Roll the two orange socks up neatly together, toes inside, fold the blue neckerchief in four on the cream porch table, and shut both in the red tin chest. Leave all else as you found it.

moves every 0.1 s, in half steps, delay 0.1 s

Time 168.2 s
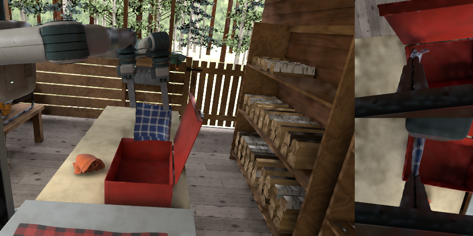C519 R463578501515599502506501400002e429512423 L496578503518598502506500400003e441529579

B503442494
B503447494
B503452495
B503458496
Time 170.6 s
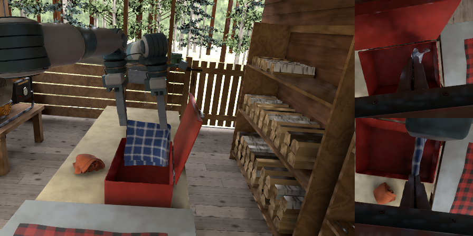C519 R462578455515599501503500400002e425512373 L496578456518598501503500400003e443529528

hold
hold
hold
hold
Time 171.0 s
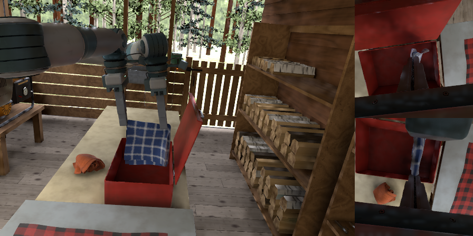C519 R462578455515599501503500400002e425512373 L496578456518598501503500400003e443529528

hold
hold
hold
hold
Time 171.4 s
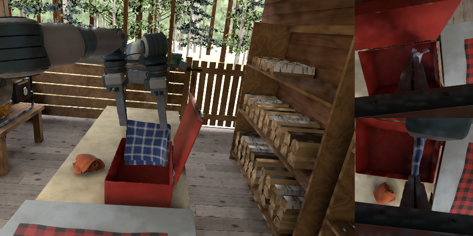C519 R462578455515599501503500400002e425512373 L496578456518598501503500400003e443529528

hold
hold
hold
hold
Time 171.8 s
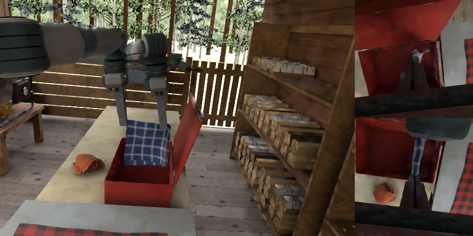C519 R462578455515599501503500400002e425512373 L496578456518598501503500400003e443529528

R500532500501500502500 L498532501501500502500
R501568497499502503500 L500568496499502503500
R504596483499502506500 L501594483499502506500
R504602469499502506500 L503600467499502506500
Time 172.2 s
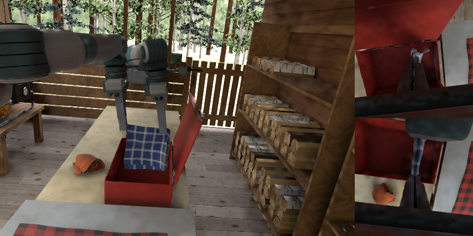C519 R462584454514599501502500400002e426515373 L496585455517599501503500400003e443532528

R503596448500500504500 L501596447499500506500
R499590439500500504500 L498592437500500504500
R497586459 L496586460
R497582495 L497582495
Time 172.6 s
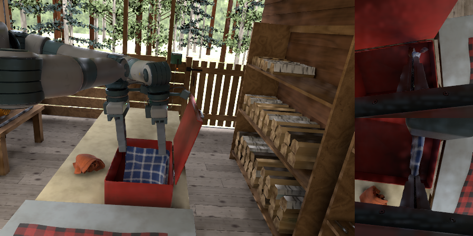C519 R463601446511599501502500400002e425525368 L496601447513599501503500400003e443540521

R498580530 L497578533
R496576553 L499574553
R497570562500500500500 L498570563
R496566564 L496568564
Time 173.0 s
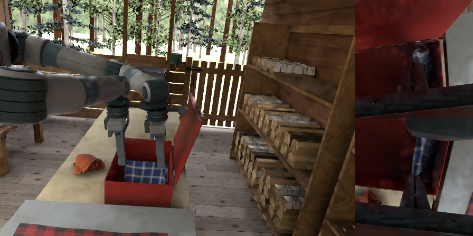C519 R463614450510599500502500400002e426533370 L496614451513599501503500400003e442547522

R496564564 L494564565
R497564566 L494562565
R496564567 L496562567
R496562564 L498562563
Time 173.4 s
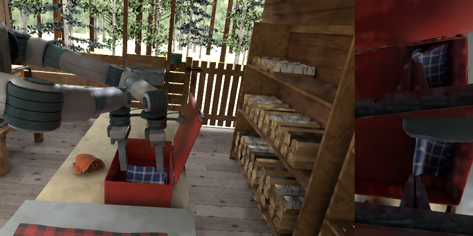C519 R463625461510599501502500400002e429541380 L496625462513599501502500400003e441554532

R496558557 L496558557
R497552547 L496554550
R496550543 L496550543
R496546538500500500512 L496548538500500500511
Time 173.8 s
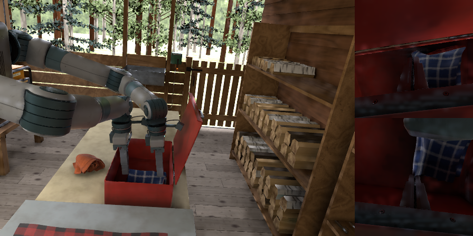C519 R463635470510599500502500400002e430548390 L496635471513599501503500400003e439560540

R497534528 L497532525
hold
L498504504
R496500500502500499520 L497498502500500500520
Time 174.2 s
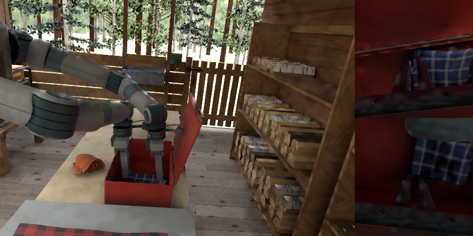C519 R463640474510600500502500400014e431552396 L496640475513599501502500400014e438563544

R495496508 L497496509
R496494517500500500516 L497492518500500500516
R497486525 L499486524
R497476525 L499476524
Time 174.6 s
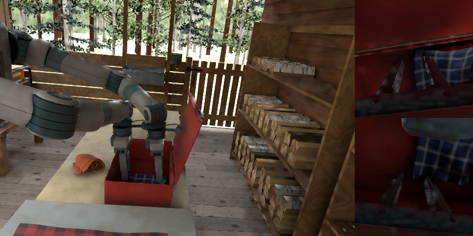C519 R462640476510599501502500400050e431552396 L495640477513599501502500400050e437563545

R497456518 L497456518
R500442507 L495442508
R498450501 L497450502
R497470499 L497470499
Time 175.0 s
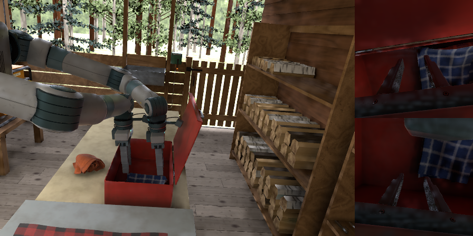C519 R462633479510599500502500400050e432549399 L495633480513599500502500400050e438560549

R497488499
hold
hold
hold
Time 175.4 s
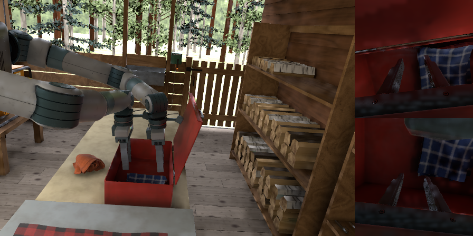C519 R462631479510600500502500400050e432547399 L496631480513599500502500400050e438558549

hold
hold
R498498497 L497496499
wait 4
R499472498 L497474499
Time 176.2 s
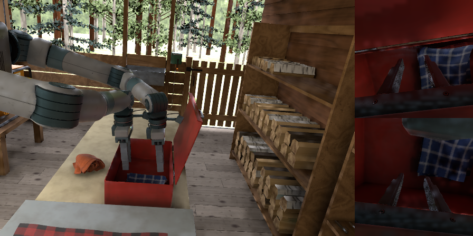C519 R462631479510599500502500400050e432547398 L495631480513599501502500400050e438558549

R499448498 L497450499
R497428499 L498428497
R493422500 L496422500
R477422501 L497418518
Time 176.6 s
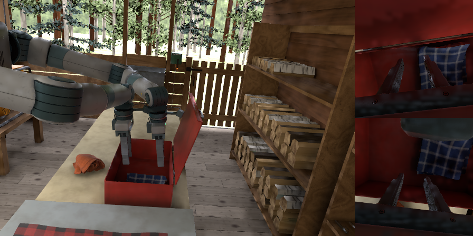C519 R462623479510599500502500400050e432543398 L495623480513599500502500400050e439555550

R454426503 L498414542
R423430509e501456490 L500402567499502498500
R398434515500502500516e502456499 L499390584496508498503
R386450523501516502500 L502380592486524490500
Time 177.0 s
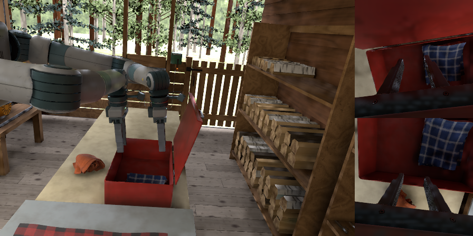C519 R455612480510599501502501400050e433536396 L496609487514599500502500400050e439548556

R388472525500532504540 L504378595478542484503
R400490526502552506500 L509378596472554478500
R414506525503566508527 L512378597469558475500
R424518523504576509500 L516380595468560473500
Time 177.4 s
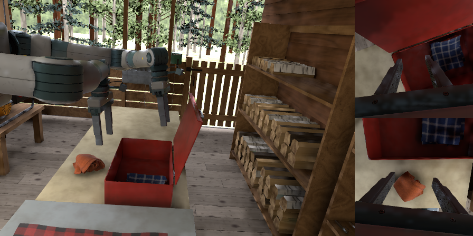C519 R437607484509600500483501402105e433531399 L497590502521596484479489403056e432541576

R432528520504580509507 L518380595468560473504
R440538517504582509500 L523384595468562473500
R449546516504582509500 L533388595468562473500
R461548513504572507500 L552404585468560473500
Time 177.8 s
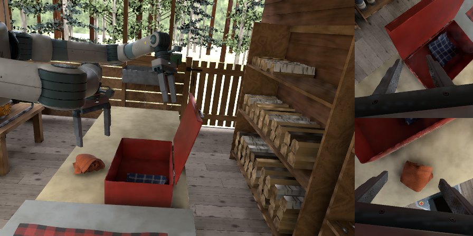C519 R427612487504600499441501419125e433537403 L500571518525588459445478419060e421538595

R474546507503562505500 L571424571469558475500
R485534503502542503500 L578462533470552476500
L577498494474546478500
L555516474483534485500
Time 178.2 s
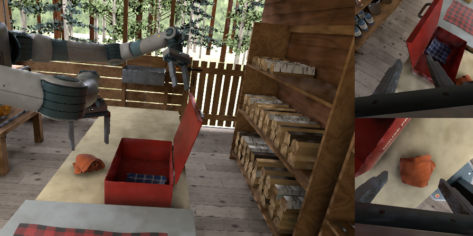C519 R423619489501600500418500442125e433544405 L512560529519575437420475446060e421537595

L529516479
hold
hold
L496498498
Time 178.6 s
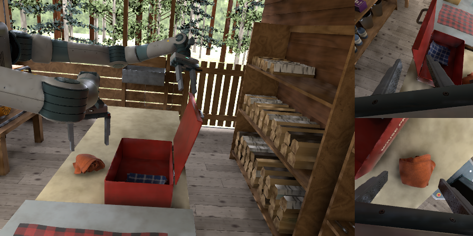C519 R423620489500600500417500444125e433545405 L517562526515571431413476457060e426539587

hold
hold
hold
R501498497 L497498495
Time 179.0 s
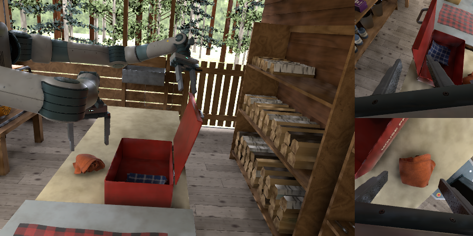C519 R423620489500600500417500444125e433545405 L517562526515571431413476456060e426539587

L497498495
L497498495
hold
hold
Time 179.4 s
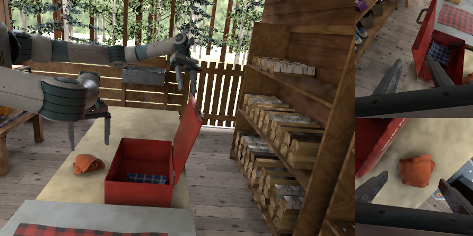C519 R423620489500600500417500444125e433545405 L517562526515571431413477456060e426539587

hold
R497524499 L496498498499500498500
R497550502
R497566502
R498568501
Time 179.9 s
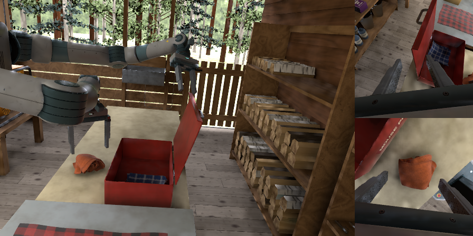C519 R423624489500600500417500444125e432547405 L517562526516571431413477456060e426539587

R497566499
R497564499 L498496497
R499564498
R499560498500500500474
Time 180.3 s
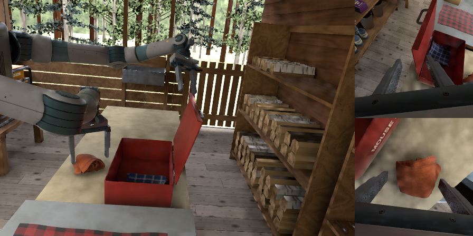C519 R423635489500600500417500444125e431554406 L517562526516571431413477456060e426540587

R498544497
R497522499500502500460
R497506499
R497500499502500499490
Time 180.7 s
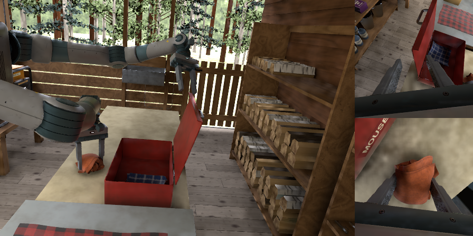C519 R423642489500600499417500444074e430559406 L518562526516571431413477456060e426539587

R497502499502500499490
R499502498502500499490
R499500498502500499490
R499500498502500499490
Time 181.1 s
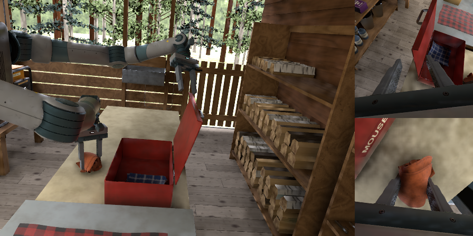C519 R423642489500600500417500444055e430559406 L518562526516571431413477456060e426539587

R499500498502500499490
R499502498500500500490
R497502499500500500490
R497502499500500500490
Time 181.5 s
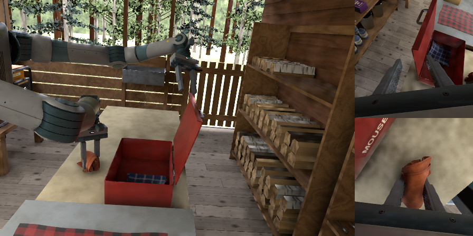C519 R423642489500600500417500444037e430559406 L518562526516571431413477456060e426539587

R497500499502500499490
R499502498502500499490
hold
R499502498
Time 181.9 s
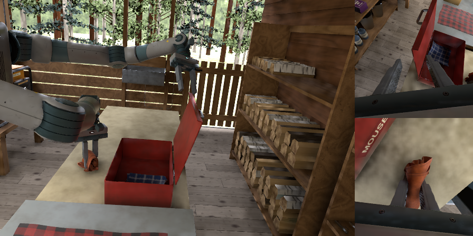C519 R423642489500600500417500444023e430559406 L518562526516571431413477456060e426539587

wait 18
R499470498
R500438500
R507400500
R514376500500498500500
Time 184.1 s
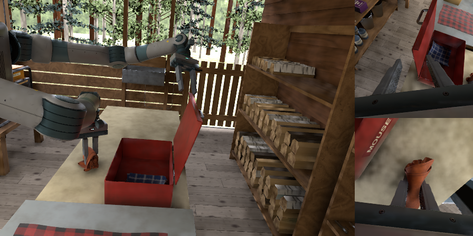C519 R423637489501600500417501444022e430557406 L518562526516571431413477456060e426539587

R527358502500494500500
R542356502498488501500
R573378503498470501500
R603410505500450500500
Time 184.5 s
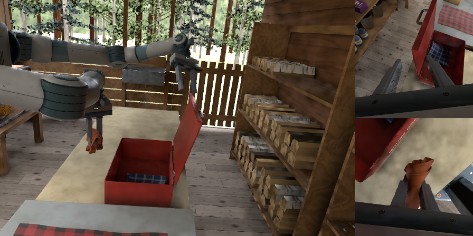C519 R428615490500600500419500441022e433544405 L518562526516571431413477456060e426539587

R626448504500434500500
R636474505502424499500
R641490505502418499500
R641496505501416497500
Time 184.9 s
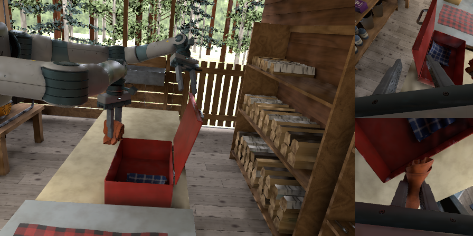C519 R449606491499600500445499416022e434535407 L518562526516571431413477456060e426539587

R641508505502416496500
R635522503502420496500
R605548501502438496500
R571570500501458497500
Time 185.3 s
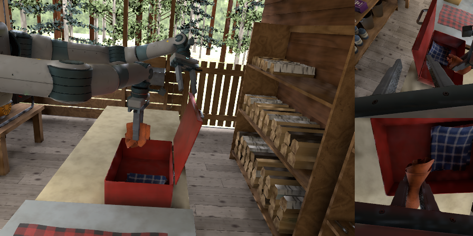C519 R472608492498600500488500401022e434535415 L518562526516571431413477456060e426539587

R535588499500476496500
R513598499
R501600502
R498598504
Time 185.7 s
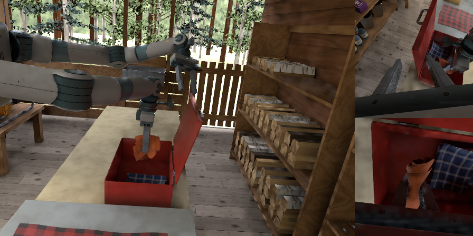C519 R479622492500600500502500400022e433542420 L518562526516571431413477456060e426539587

R497586509
R498570516
R495558522
R496550524500500500518
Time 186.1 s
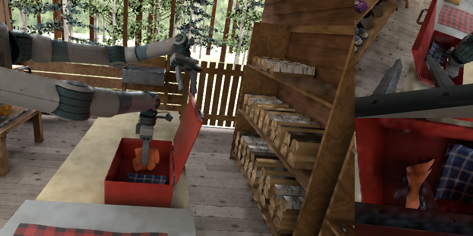C519 R479636494500600500502500400022e431551424 L518562526516571431413477456060e426539587

R496532517
R497516509500500500520
hold
R497500499502500499520
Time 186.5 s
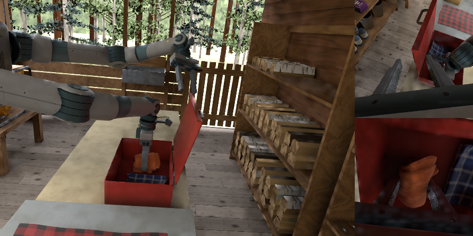C519 R478641497500600500502500400060e429555430 L518562526516571431413477456060e426539587

hold
R498498497
hold
hold
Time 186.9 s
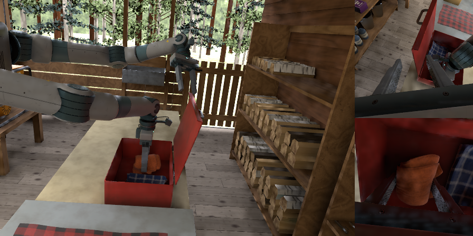C519 R479641498500600500502500400080e429555430 L518562526516571431413477456060e426539587

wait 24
R496496498
R496482498
R495462496
R490422488
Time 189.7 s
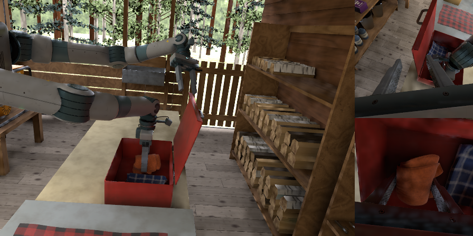C519 R478640497500600500502500400080e429555429 L518562526516571431413477456060e426539587

R481388474
R469366456
R457368440
R443378422
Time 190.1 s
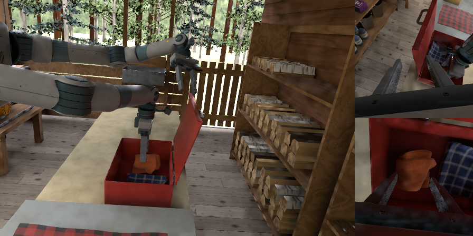C519 R476625494501600500502500400080e432546421 L518562526516570431413477456060e426539587

R433392410
R424408397
R419422388
R414438381
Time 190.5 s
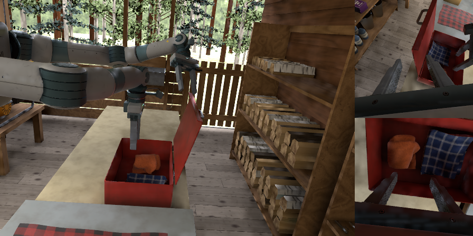C519 R467607481501600501502501400080e433535402 L518562526516570431413477456060e426539587

R411450379
R408458376498500501500
R407466374
R406474372
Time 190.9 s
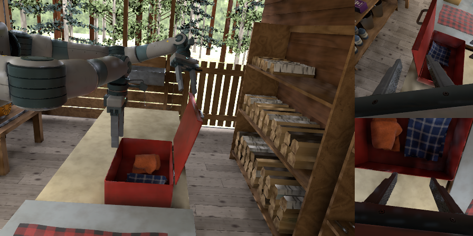C519 R453598462501600501502501400080e429529379 L518562526516570431413477456060e426539587

R406482372
R406488372
R405492371
R405496371e416500376
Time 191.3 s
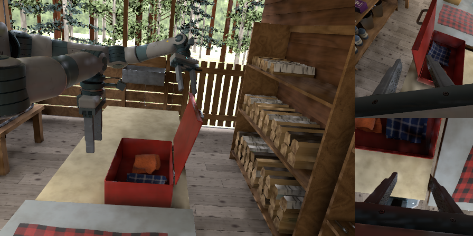C519 R439595442501600501502501400080e420528358 L518562526516570431413477456060e426539587

R405500371e406496380
R406506372
R408508376
R425508398
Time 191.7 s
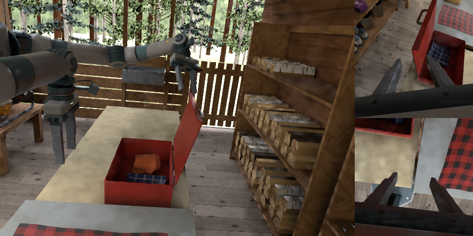C519 R424594421501600501502501400080e405527337 L518562526516570431413477456060e426539587

R444508427
R467504459
hold
hold
